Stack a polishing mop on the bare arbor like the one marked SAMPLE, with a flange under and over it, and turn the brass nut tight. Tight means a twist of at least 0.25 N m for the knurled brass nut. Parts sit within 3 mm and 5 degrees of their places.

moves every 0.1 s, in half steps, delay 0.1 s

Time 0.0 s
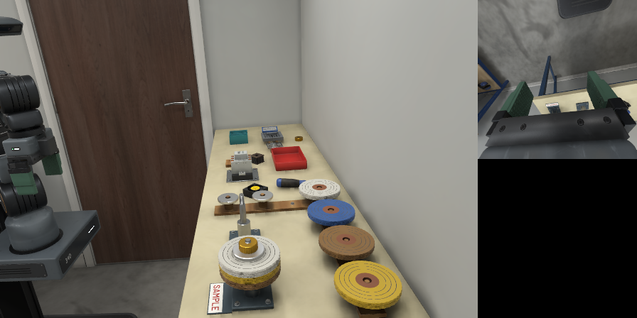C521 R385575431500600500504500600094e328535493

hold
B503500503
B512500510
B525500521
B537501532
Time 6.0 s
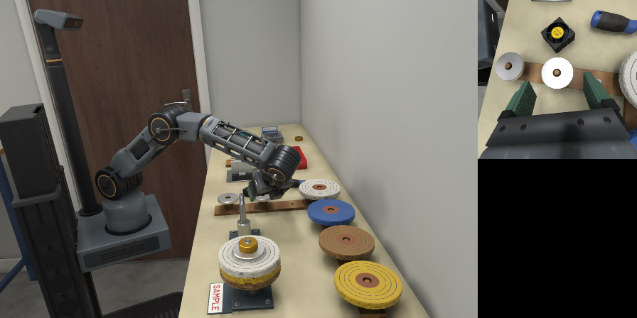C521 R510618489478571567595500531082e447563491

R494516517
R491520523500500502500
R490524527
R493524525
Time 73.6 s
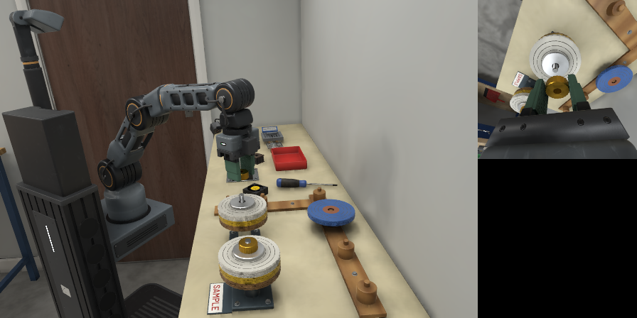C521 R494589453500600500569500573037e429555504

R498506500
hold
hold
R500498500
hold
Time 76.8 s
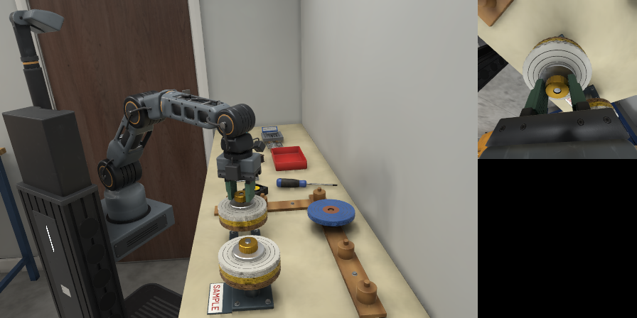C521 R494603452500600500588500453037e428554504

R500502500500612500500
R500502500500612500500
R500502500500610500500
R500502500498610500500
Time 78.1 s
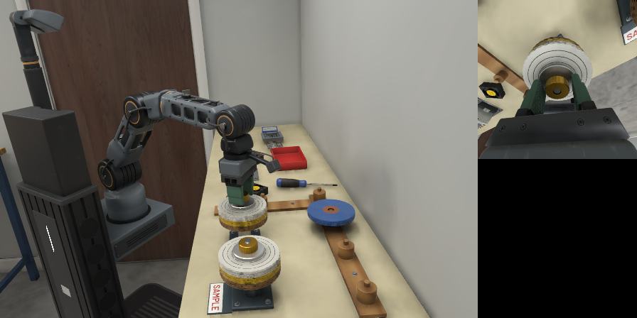C521 R494603453500600500457500410047e428554504

R500498500500408500500
R500500500500388500500
R500500500500386500500
R500500500500386500500
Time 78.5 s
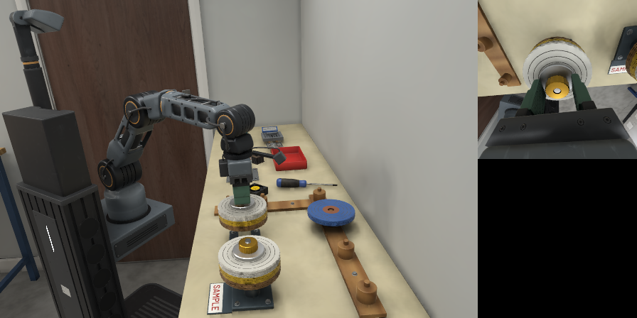C521 R494603453500600500518500402047e428554504

R500500500500386500500
R500500500500386500500
R500500500500386500500
R500500500500386500500
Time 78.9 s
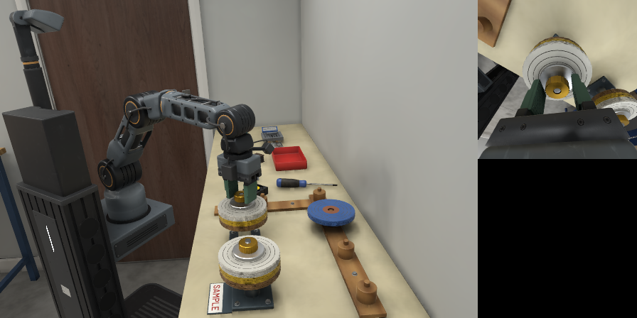C521 R494603452500600500585500447047e428554504

R500500500500386500500
R500500500500386500500
R500498500500386500500
R500498500500386500500
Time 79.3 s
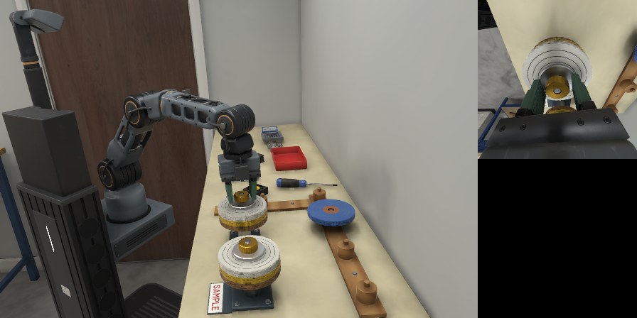C521 R494603452500600500596500527047e428554504

R500500500500386500500
R500500500500384500500
R500500500500386500500
R500500500500386500500
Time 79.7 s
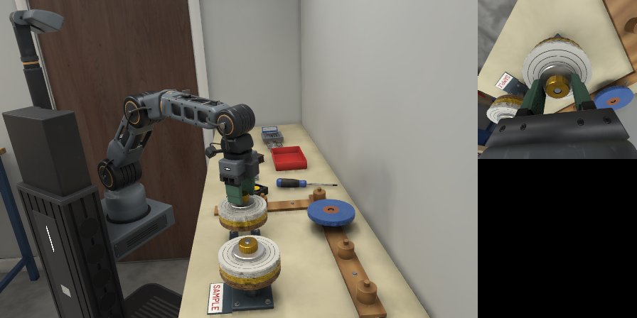C521 R494603452500600500545500590047e428554504

R500500500500386500500
R500500500500386500500
R500498500500386500500
R500498500500386500500
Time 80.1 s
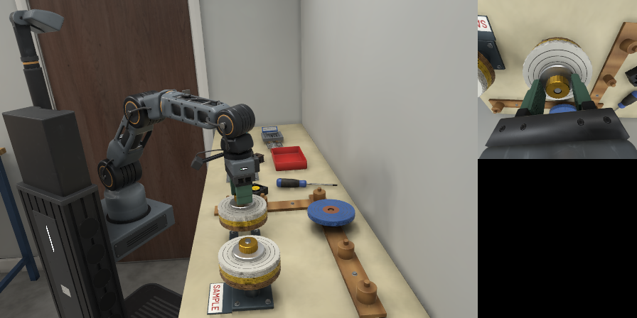C521 R494603452500600500464500593047e428554504

R500500500500386500500
R500500500500386500500
R500500500500386500500
R500500500500384500500
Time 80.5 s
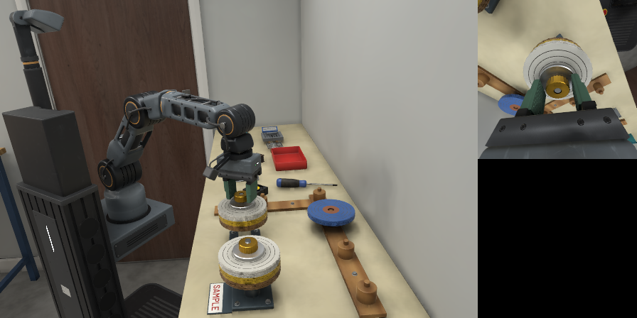C521 R494602452500600500407500537047e428554504

R500500500500384500500
R500500500500386500500
R500500500500394500460
R500500500500428500460
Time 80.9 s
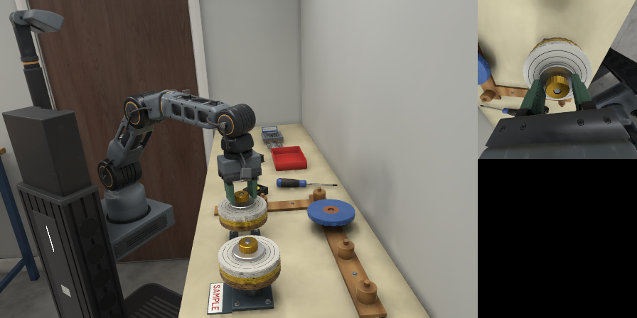C521 R494602452499600500410500456047e428554504

R500498500500468500460
hold
R500500500500498500460
R498500500500500500463
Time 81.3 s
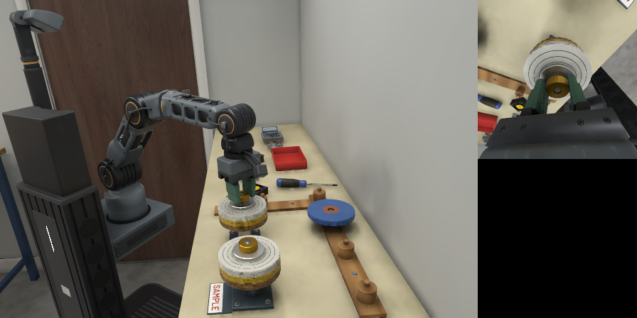C521 R494602452499600500423500436037e428554504

hold
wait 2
R500500500498546500500
R500500500498594500500
R500500500500614500500
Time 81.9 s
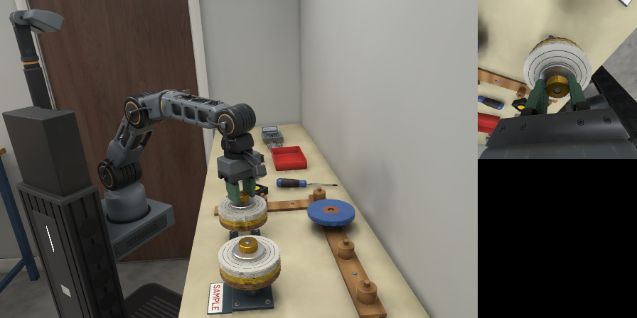C521 R494602452499600500416499446036e428554504

R500500500500614500500
R500500500498614500500
R500500500500614500500
R500500500500614500500
